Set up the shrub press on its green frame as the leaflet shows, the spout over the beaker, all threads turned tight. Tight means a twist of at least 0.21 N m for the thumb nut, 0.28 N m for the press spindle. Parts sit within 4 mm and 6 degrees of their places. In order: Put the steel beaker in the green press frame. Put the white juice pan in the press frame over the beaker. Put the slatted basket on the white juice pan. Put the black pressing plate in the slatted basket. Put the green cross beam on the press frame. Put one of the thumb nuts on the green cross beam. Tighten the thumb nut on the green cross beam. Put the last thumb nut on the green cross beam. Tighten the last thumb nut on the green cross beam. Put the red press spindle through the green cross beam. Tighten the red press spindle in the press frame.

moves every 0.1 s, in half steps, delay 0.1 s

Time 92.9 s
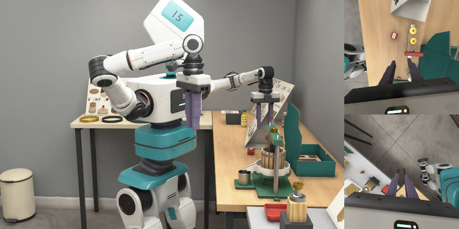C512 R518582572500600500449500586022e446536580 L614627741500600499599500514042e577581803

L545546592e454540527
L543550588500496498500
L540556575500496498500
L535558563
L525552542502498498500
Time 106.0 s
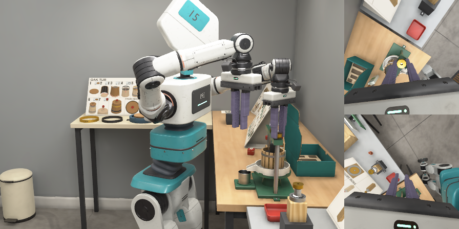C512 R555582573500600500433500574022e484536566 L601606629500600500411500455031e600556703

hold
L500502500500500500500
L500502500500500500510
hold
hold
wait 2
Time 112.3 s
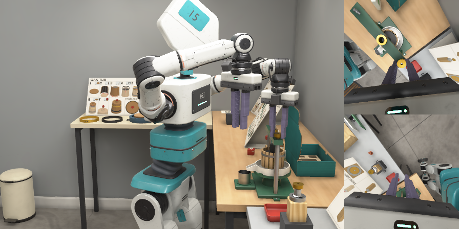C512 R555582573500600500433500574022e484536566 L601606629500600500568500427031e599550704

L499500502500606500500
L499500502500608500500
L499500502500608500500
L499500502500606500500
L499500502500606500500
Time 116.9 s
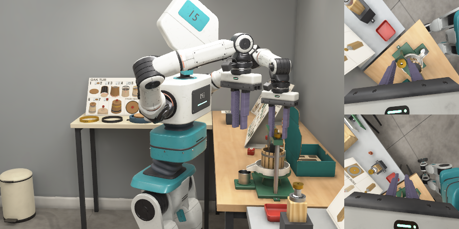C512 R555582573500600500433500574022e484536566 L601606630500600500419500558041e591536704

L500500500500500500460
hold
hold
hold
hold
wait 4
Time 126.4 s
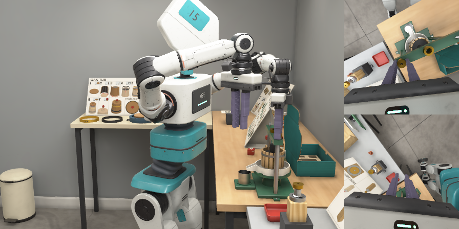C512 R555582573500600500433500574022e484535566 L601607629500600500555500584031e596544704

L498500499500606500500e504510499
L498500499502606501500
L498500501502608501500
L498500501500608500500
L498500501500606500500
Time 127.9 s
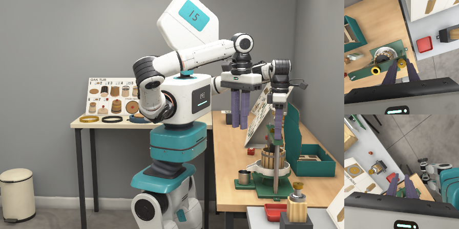C512 R555582573500600500433500574022e484536566 L601607629500600500456500410031e600554703

L500500500500606500500
L500500500500598500500
L500500500500562500500
L500500500500522500500
L500500500500504500500
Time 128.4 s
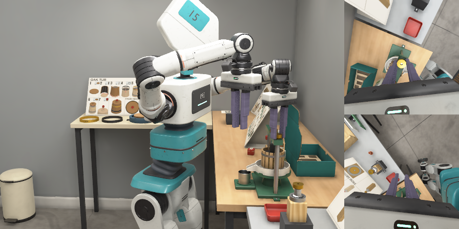C512 R555582573500600500433500574022e484536566 L601607630500600500409500458031e601556703

hold
L500500500500500500510
hold
hold
hold
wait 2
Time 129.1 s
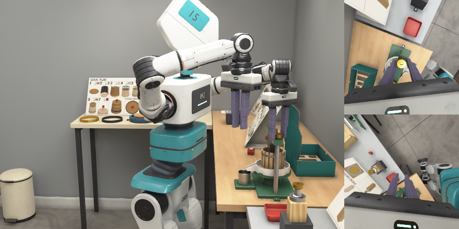C512 R555582573500600500433500574022e484536566 L601607630500600500409500458041e601556703

L500500500500492500500
L500500500500456500500
L500500500500416500500
L500500500500396500500
L500500500500394500500
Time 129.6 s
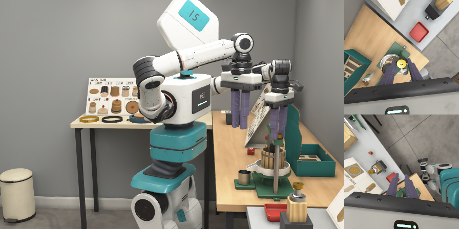C512 R555582573500600500433500574022e484536566 L601607629500600500443500418041e600555703

L500500500500394500500
L500500500500392500500
L500500500500392500500
L500498500500394500500e495484503
L498500499500394500500
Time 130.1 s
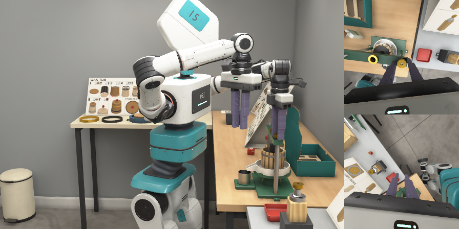C512 R555582573500600500433500574022e484536566 L601607629500600500539500408041e599552703

L498500499500394500500
L500500500500394500500
L502500499498394499500
L501500498498394499500
L500498500500392500500
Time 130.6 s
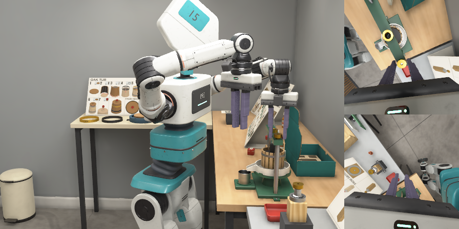C512 R555582573500600500433500574022e484536566 L601607629500600500599500483041e598549704

L500500500500392500500
L500500500500394500500e491480502
L502500501500394500500
L500500500500394500500
L500500500500394500500
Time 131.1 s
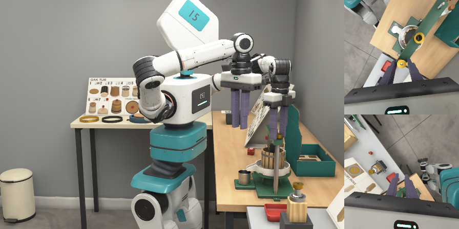C512 R555582573500600500433500574022e484536566 L601607629500600500567500574041e596544704

L500500500500394500500
L500500500500394500500
L500500500500394500500
L500500500500392500500
L500498500501392498500
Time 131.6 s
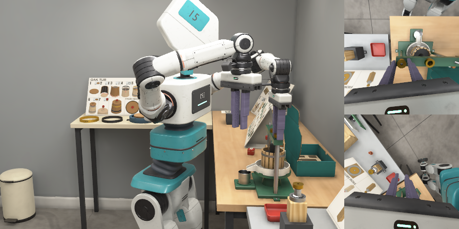C512 R555582573500600500433500574022e484536566 L601607629500600500473500596041e594541704

L500500500500394500500e484476500
L499500502500402500500
L501500502500438500500
L500500500500478500500
hold
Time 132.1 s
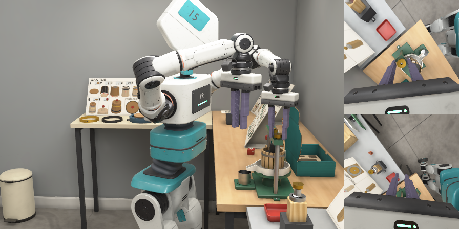C512 R555582573500600500433500574022e484536566 L601607630500600500418500557041e591536704

L500500500500500500460
L500500500
hold
hold
hold
hold
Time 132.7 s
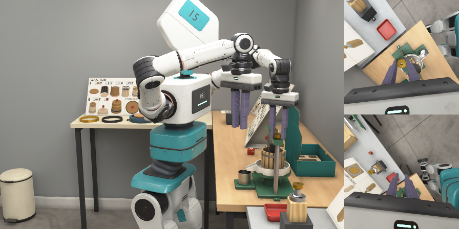C512 R555582573500600500433500574022e484536566 L601607630500600500418500557031e591536704

L500500500500508500500
L500500500500544500500
L500500500500584500500
L500500500500602500500
L500500500500604500500
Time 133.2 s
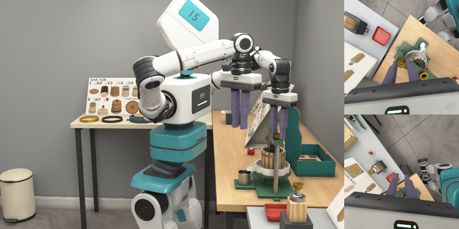C512 R555582573500600500433500574022e484536566 L601607629500600500458500591031e593539704

L498500499500604500500
L498500499500604500500
L498500499500604500500
L498500499500604500500
L498500499500604500500
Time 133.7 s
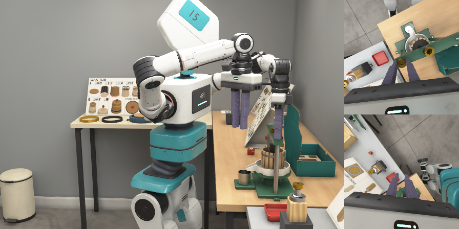C512 R555582573500600500433500574022e484536566 L601607629501600500552500585031e596544704

L498500499502604501500
L498500501502604501500
L498500501500604500500
L498500501500604500500
L498500501500604500500
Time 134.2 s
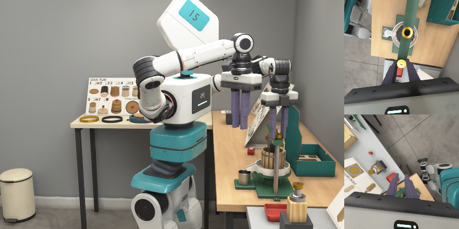C512 R555582573500600500433500574022e484536566 L601607629500600500600500504031e598548704

L498500501502604501500
L499500502502604501500e501506498
L499500502500604500500
L499500502500604500500
L499500502500604500500
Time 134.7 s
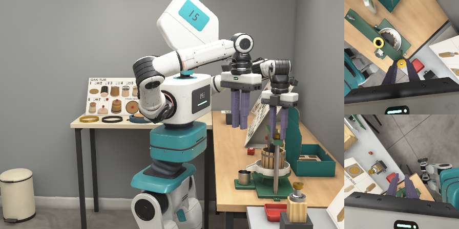C512 R555582573500600500433500574022e484536566 L601607629500600500559500419031e599551704

L499500502500604500500
L499500502500604500500
L499500502500600500500
L499500502500582500500
L499500502500564500500
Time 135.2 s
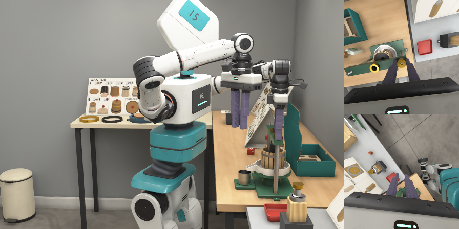C512 R555582573500600500433500574022e484536566 L601607629500600500473500404031e600554703

L500500500500556500500
L500500500500550500500
L500500500500532500500
hold
hold
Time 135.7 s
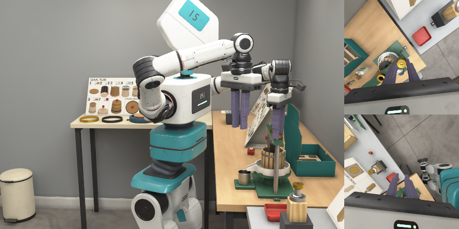C512 R555582573500600500433500574022e484536566 L601607629500600500442500419031e600555703

L500500500500514500500
L500500500500526500500
L499500502500520500500
hold
L500500500500504500500
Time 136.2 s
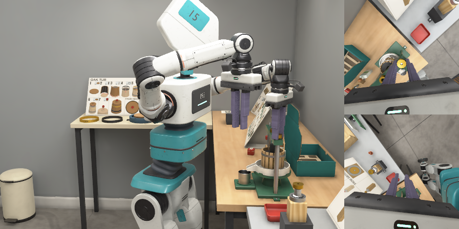C512 R555582573500600500433500574022e484536566 L601607629500600500433500426031e601555703

hold
hold
L500500500500502500510
hold
hold
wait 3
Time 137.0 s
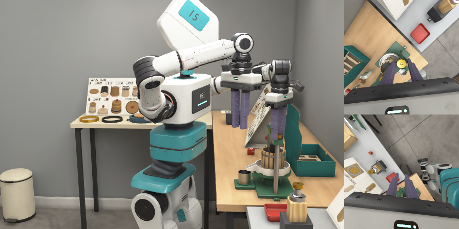C512 R555582573500600500433500574022e484536566 L601607629500600500432500426041e601555703

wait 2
L500476500
L501452502
L506440510
L512442522500496500500e491458516
L528450547500492500500e503454542
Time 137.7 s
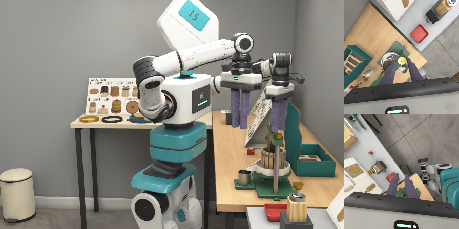C512 R555582573500600500433500574022e484536566 L602597631500600500433500426041e599549704

L540460572500488500500e514460568
L545476590500488500500e521470587
L545488600502488501500e525486596
L539496604502488501500e525498596
L533502605502488501500
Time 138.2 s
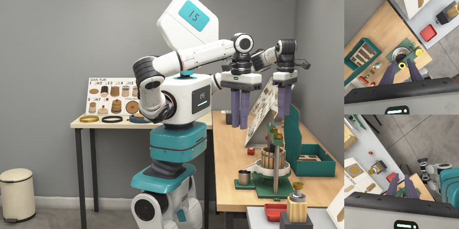C512 R555582573500600500433500574022e484536566 L613590653500600500441500419041e604542728

L528506608502490501500
L521508610502490501500e499498606
L515510610502492501500e489496607
L509510608500494500500e488510603
L505512609502494501500e486524600
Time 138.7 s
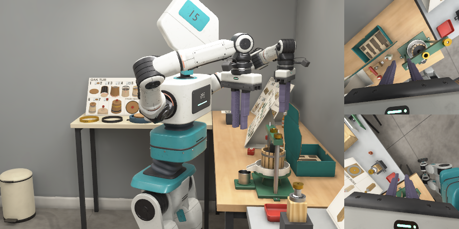C512 R555582573500600500433500574022e484536566 L619592683501600500448500414041e604544757

L502512611502496501500e479526596
L500512610501496502500e474530594
L498512610501496502500e468534591
L498512610502496501500
L498510612502494501500
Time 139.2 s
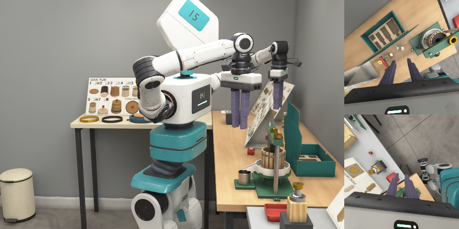C512 R555582573500600500433500574022e484536566 L619595713500600499452499412041e597554783

L498506612502494501500
L501502608502492501500
L506498595502490501500e455524550
L512496582502488501500e456506539
L516500569502486501500e462502531
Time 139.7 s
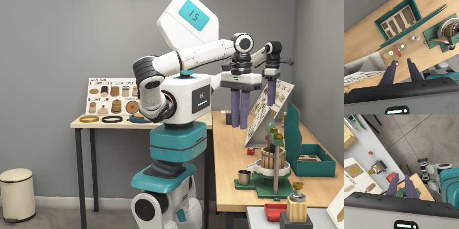C512 R555582573500600500433500574022e484536566 L620596741500600499459499409041e584562800

L520514555502484501500
L522540541502480501500
L521570529502478499500
L518592517502480499500
L514604510500482500500
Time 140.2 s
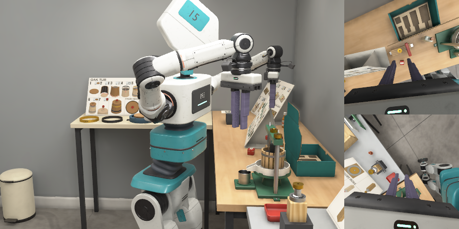C512 R555582573500600500433500574022e484536566 L625607753500600500475500403041e578570805

L510608503500484500500
L506606502501488498500
L504598501501490498500
L502592501499490498500
L502580501498492499500
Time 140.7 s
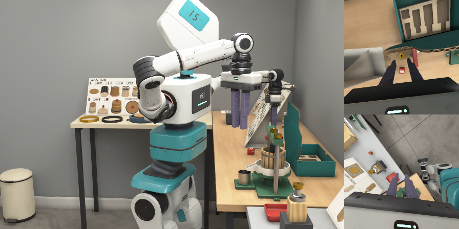C512 R555582573500600500433500574022e484536566 L627636754500600501488501401041e575576808

L500560500500494500500
L500538500501496498500
L500516500
L500504500
hold
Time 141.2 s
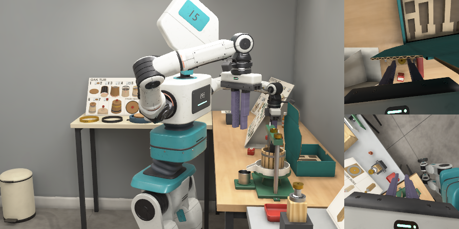C512 R555582573500600500433500574022e484536566 L627647754500600500492500400041e575577808

hold
L500512500
L498524499
L498530499
L500530500
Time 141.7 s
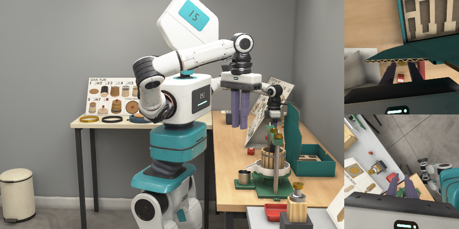C512 R555582573500600500433500574022e484536566 L627652754500600500492500400041e575577808

L502526499
L500522500
L500512500
L500504500
hold
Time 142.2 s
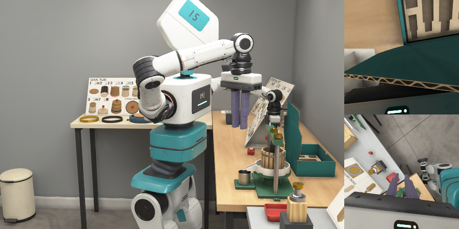C512 R555582573500600500433500574022e484536566 L627656754500600500492500400041e576577807

L500500500499500502460
hold
hold
hold
hold
hold
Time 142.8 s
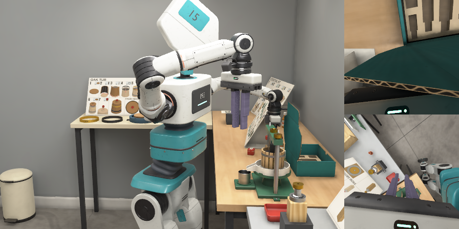C512 R555582573500600500433500574022e484536566 L627656754500600500492500400031e576577807

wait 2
L498482501
L496460505500498500500
L487442515500494500500
L478428521500486500500
L474418511500472500500
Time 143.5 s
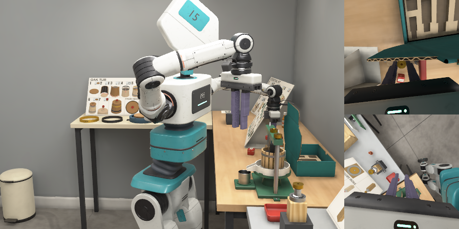C512 R555582573500600500433500574022e484536566 L625647756500600500495500400031e571579810

L477412494500458500500
L484412468501444502500
L492416446501432502500
L499422429499428502500
L504430420499428502500
